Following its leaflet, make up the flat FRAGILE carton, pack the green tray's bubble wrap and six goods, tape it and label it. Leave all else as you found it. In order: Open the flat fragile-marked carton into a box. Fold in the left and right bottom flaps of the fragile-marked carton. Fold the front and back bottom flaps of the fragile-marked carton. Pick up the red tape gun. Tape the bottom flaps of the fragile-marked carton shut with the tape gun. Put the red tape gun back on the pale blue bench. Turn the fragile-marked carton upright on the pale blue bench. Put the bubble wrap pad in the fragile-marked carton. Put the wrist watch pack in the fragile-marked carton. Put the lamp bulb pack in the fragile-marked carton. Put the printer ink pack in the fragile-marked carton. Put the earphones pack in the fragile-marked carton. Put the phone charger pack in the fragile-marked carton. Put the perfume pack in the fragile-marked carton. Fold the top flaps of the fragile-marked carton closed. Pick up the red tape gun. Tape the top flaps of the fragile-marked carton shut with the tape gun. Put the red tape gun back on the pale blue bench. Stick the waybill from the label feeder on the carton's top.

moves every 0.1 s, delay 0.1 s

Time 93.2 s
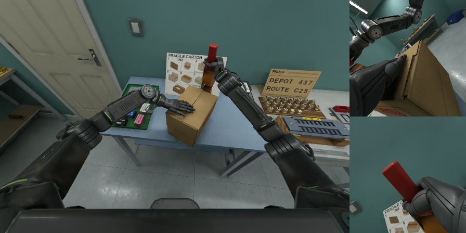C552 R535579395430519569566480572000t511532602i518543604m504540601r491545601l477552591e586595284 L501629349531595499405531507026t547413562i522379581m504370585r485378581l467397572e420590295 E500552

R498499498495499502500 Li500503503m499509508r501506507
R496499497492498504500 Lm499510509r501506506
R496498496490498505500i499486493m501495497r500494497 Li500504504m499508508
R496498495489498505500
R496498495491499504500 Li500504504
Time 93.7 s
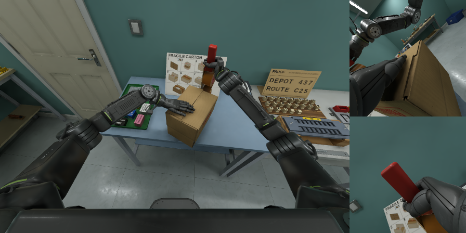C552 R535579394428521567565486574000t510532601i517541603m503539600r490546601l477554592e587593284 L501629349531595499405531507025t546413562i522380581m504371585r485379582l467396571e420590295 E500552

Rt508529485i500488494m501496498l501490498
Rl500490498 Lm500508508
Rt510530485i500489495m500497498
Rm499498499
Rt510530485m499497499 Lm499508509
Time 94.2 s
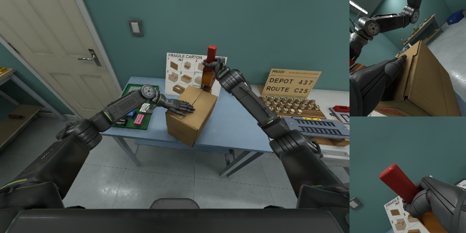C552 R534579393427523565565492576000t508531602i517540602m505539601r490547601l477556592e588591285 L501629349531595499405531507025t547413562i522380581m504371585r485379582l467396571e420590295 E500552

R498498498i499489495
R496495499t511530484
R494490500i499490495r500492496 Lm500509510r500506506
R494486500i498492496m500496497
R494484500t511530484i499491495
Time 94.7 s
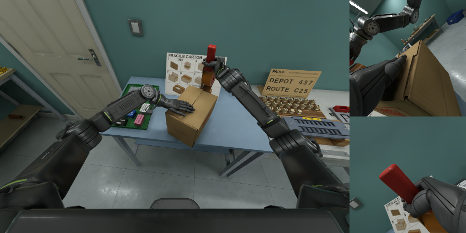C552 R533578393427523565565492576000t509532602i518540603m504539601r490547601l477556592e588591285 L501629349532595499405532507025t547413562i522380581m504371585r485379582l467396571e420590295 E500552

R495483499t512530484i500490495r500493496 Li500504505m499509509
R497483498i497493497
R498483498m502495497 Li500504504
R498483498t513530484i501490495r501494497e502489506 Li500503503
R498486498e502490505
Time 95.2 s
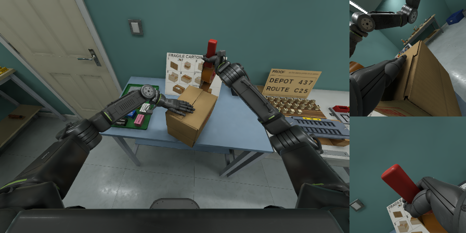C552 R532572394427523564564492576000t508532601i516541603m504540601r489548601l476556592e588588287 L501629349532595499405532507025t547413562i522380582m504371586r485379582l467396571e420590295 E500552

Rm498497499l501489497 Lm500509508
Rt511531483i501485491r500497499l502490498
Rt507534478i501484491m499495498r501500501l503494499 Lm500510509
Ri500482490m501494498r501499501
Rt508533478l503494499 Lm500510510
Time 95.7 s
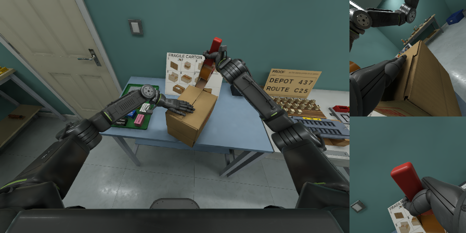C552 R532569394427523565565492576000t511534601i516539602m503540601r489546600l474557592e588586288 L501629349532595499405532507025t547413562i522380582m504371585r485379582l467396571e420590295 E500552

R500499498t508532479m500492496r500497499l502494499 Lm500511510r501505506
R503499495r500497499
R507500492i498483490l502495499
R510501489t509532479i498482490r500496499 Lm500510510r500504505
R512501488 Lr500505506
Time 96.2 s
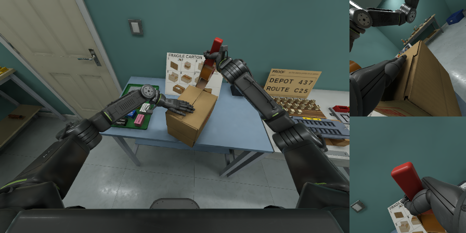C552 R533569393427523564565494576000t510536601i517537602m502539602r490546601l475559592e590586288 L501629349532595499405532507025t547413562i522380582m504371585r485379582l467396571e420590295 E500552

R511503488i498481489l501495499 Lr501507507
R509505490i498480488m502493497 L499506498m500511511r500505505
R505509493 Lr501508507
R503512496i498479487m502493496r501496498 Li501502503m500510510r501505505
R500512497t509533478 Lr500504504
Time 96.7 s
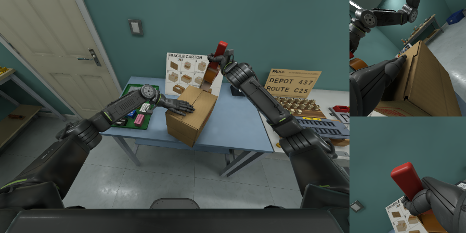C552 R537571389427523565565493576000t510536601i517538604m503539603r489546601l475559592e593587284 L501629349532595499405532506025t547413562i522380582m504371586r485379583l467396571e420590295 E500552

R499509498m502492496 Li501502502
R499503498 Li500505505
R499497499 Li500502502
R500490499
R499485499
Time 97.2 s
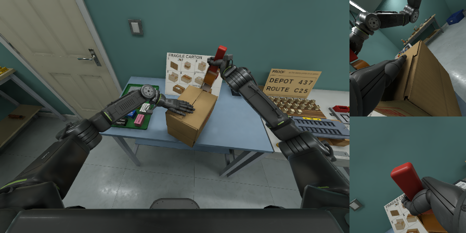C552 R538575389427523565565493576000t510536601i517538604m503538603r490545601l475559592e593589282 L501629349532595499405532506025t547413562i522380582m504371586r485379582l467396571e420590295 E500552

R499483498i498478486r500497499l500496500e503488505 Li500502501
R499482498 Li501502500
hold
R499492499 Li500504502m500511510
Rt510533478l501495500 Li500503502r500504504
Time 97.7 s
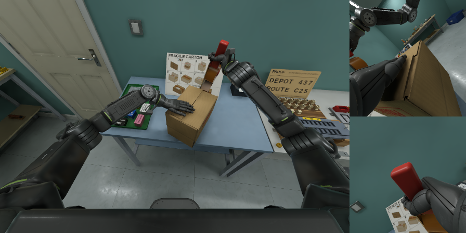C552 R538569389427523565565493576000t510536601i517538604m503538603r490545601l475559592e594586284 L501629349532595499405532506025t547413562i523380581m504371585r485379582l467396571e420590295 E500552

Li500502501
hold
Li500502502m500511511
Rm502493495l501494499 Li500502503l500501501
R494498498499500498500 Lr501504505
R489498499498500496500 Ll500501500
R484498499498499494500 Li500502503l500500499
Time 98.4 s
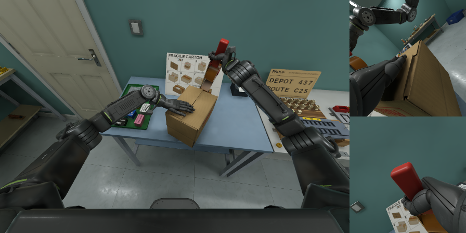C552 R537568389427523565565493576000t510536601i517538604m503538603r490545601l475558592e594585284 L501630349532595499405532506025t546413562i523380580m504371585r485378582l467397572e420590295 E500552

R482498499498499493500 Li500502504m500512512
R481498499498500492500t510533479i498477485 Li500503504r500504504
R482498499498500492500 Ll500500501
R482499497499500493500 Li499502503
R484499495500500494500 Li499502503m500511511
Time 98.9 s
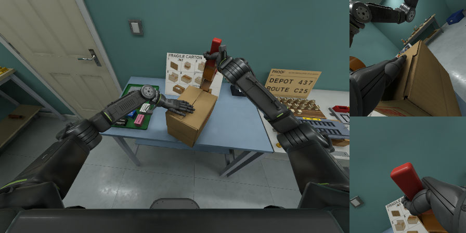C552 R531568389430531564564487576000t510536601i517537603m503538603r489545601l475559592e591584288 L501629349532595499405532506025t546413562i523380581m504371585r485378582l467397571e420590295 E500552

R486499491502500495500
R488500487504500495500 Lm500512511
R489500485505500495500e500506497 Lr500504505
R489500484506500496500e500507496
R489499483506500496500e500507496
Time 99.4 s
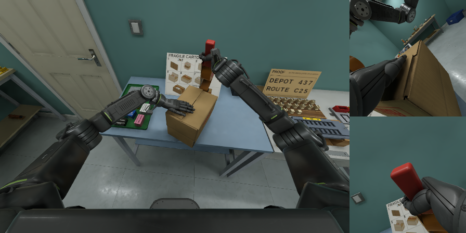C552 R526568386433534566562478575000t510536601i517537603m503538603r489545601l475559592e589586288 L501629349532595499405532507025t546413562i522379581m503371585r485378582l467397572e420590295 E500552

R490498484505500497500e499507496
R490497484505500497500e499507497 Li500502502r501505505
R490498484504500498500e499506497
R490497484503500498500
R490498483502500498500t511534478l500495500 Lr500504504
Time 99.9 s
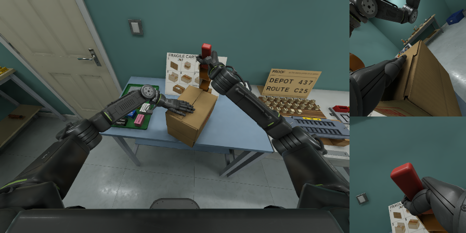C552 R523568381434532568561469573000t510536601i517537603m503538603r489545601l475559592e589589286 L501629349532595499405532507025t546413562i522379581m503371585r485378582l467397572e420590295 E500552

R490499484501500499500 Lm501512512
R490500484501500499500
R490501485
R491502486500500500500 Lm501512511
R494502490500500500500t511533478i497477484r501496498l500494499 Lm501513512
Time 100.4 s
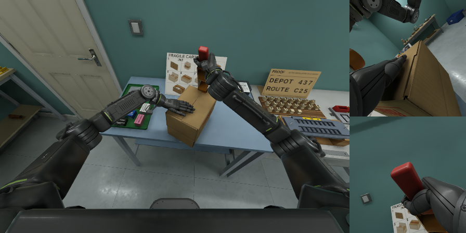C552 R519567375435530570560463571000t511536601i517537603m503538603r490545601l475559592e589591285 L501629349532595499405532506025t547413562i522379581m503371585r485379582l467397572e420590296 E500552

Lm501512511
Lm501513512
hold
Li501503502
hold
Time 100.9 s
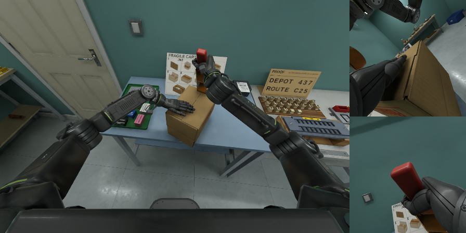C552 R518568372435530570559462571000t511536601i517536603m503538603r490545600l475558592e589592285 L501629349532595499405532506025t546413562i522379581m503371585r485379582l467397572e420590296 E500552

R500500500
R502500504498501501500 Li500501502r500503503
R505500509498502501500 Li500500501
R507500512497503502500 Li500501502m501514512
R509500515497503502500 Li500503503
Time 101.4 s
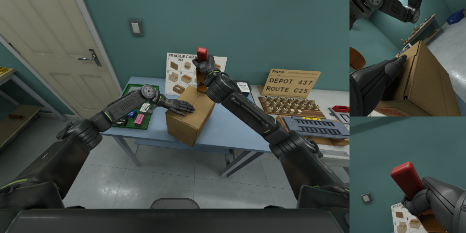C552 R518567374436530571560463571000t511536601i517536603m503538602r490545600l475558592e589592285 L501629349531595499405531506026t546413562i522379581m503371585r485378582l467397572e420590296 E500552

R510501516496503502500e499494505 Lm502514513r501503504
R510501516496502503500e500493505 Li501503503m502515513
R510502516495501503500i497477484r500498499e501493505 Li501503504
R510502516495501504500e500494504 Li500504504m502515514r501503503
R510503516494500504500e500494504 Li500503504m502514513r501502502
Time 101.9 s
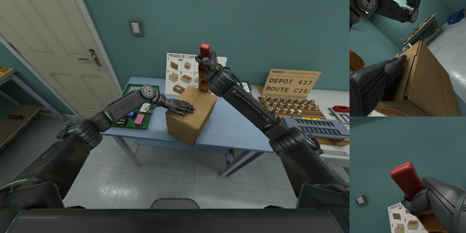C552 R522567380437532571563468570000t511536601i517536603m503538603r490545600l475559592e588590287 L501629349531595499405531506025t546413562i523380581m503371585r485378582l467397572e420590296 E500552

R510501515494500505500e500493505
R509500513493500504500e500492506 Lm501514514r500503503
R509500513493500504500e500491506 Li499502503
R509502514492501505500e499491506 Li499502502m500515514
R509503514491501505500 Li499503503m500514513r499503503
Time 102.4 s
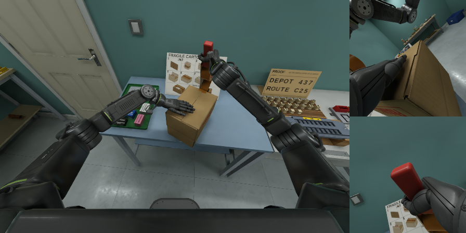C552 R526568386435534568564476573000t510536601i517536603m503538603r490545600l475559592e588587288 L501629349532595499405532506026t547413562i523379581m504371585r486379582l467397572e420590295 E500552

R508505511491500506500
R507506509491500505500
R504504505494500504500
Lm500513512
hold
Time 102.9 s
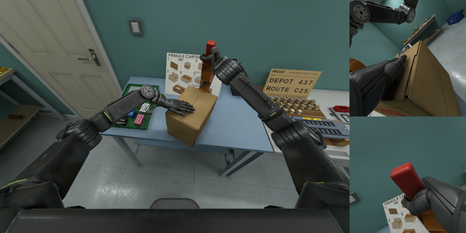C552 R529571390433536565565486574000t510536601i517536603m503538603r490545600l475559592e588585289 L501629349532595499405532506025t546413562i523380581m504371586r485379582l467397572e420590295 E500552

hold
Lm501514512
hold
Lm501515512r500502503
R498498497498499501500t512533478i497476483l499494500
R496497495498498501500 Lm500515513
R496494494498497500500 Lm500513512r500503503
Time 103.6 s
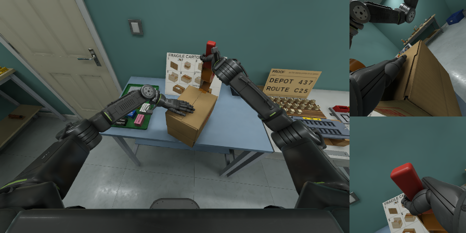C552 R529572390433536565565487575000t510536601i517536603m503538603r490545600l475559592e588585289 L501629349532595499405532506025t547413562i523379581m504371585r485378582l467397572e420590295 E500552

R495491494499498500500 Lr500504504
R494489492501499499500 Lr500503503
R493490489503499499500 Lm500513513r500502502
R491493486504500497500
R490495484505500497500 Lm500515514
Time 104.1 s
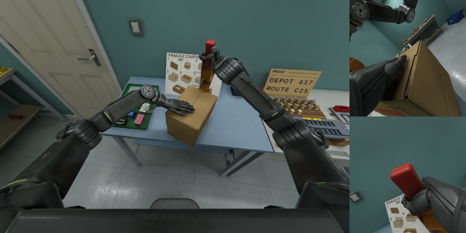C552 R527570388432536564563485576000t510536601i517536603m503538603r490546600l475560592e589585289 L501629349532595499405532507025t547413562i523379581m504371585r485378582l467397572e419590295 E500552

R489495483506500496500 Li499503503
R489495483505500497500
R489495483505500497500
R489495483504500498500e499504498
R489496483503500498500e500503498 Lr500502502
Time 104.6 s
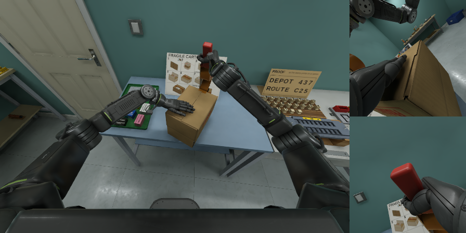C552 R524568383434534567562473574000t510536601i517536603m503538603r490546600l475560592e589588287 L501629349532595499405532506025t547413562i522380581m503371585r485378582l467397572e420590295 E500552

R489497483502500499500e499504498
R489498483501500499500e498504499
R489499483501500500500e498505498
R490501484501500500500t512533478i497475482l500493499e498505498
R490502486501500500500e497505498 Lm502516514
